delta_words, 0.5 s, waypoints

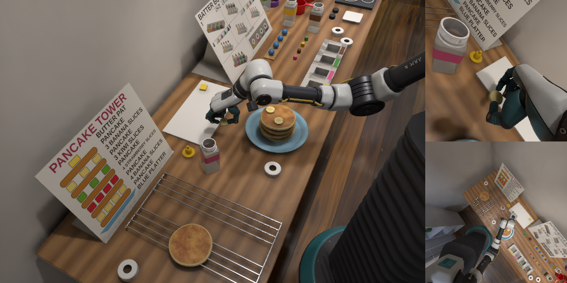R -2 832 754, -1 100 1, -100 -1 5, 13, tips 17 26 106, 18 64 108, 7 43 73, -10 40 65, -22 39 58. Base. Camera 1760, -3 77 63, 100 4 0

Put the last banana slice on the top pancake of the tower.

R right 155 up 41 away 24 cw 22 close 2t500501500i500498499m500500500r500500500l500500500 B500500500
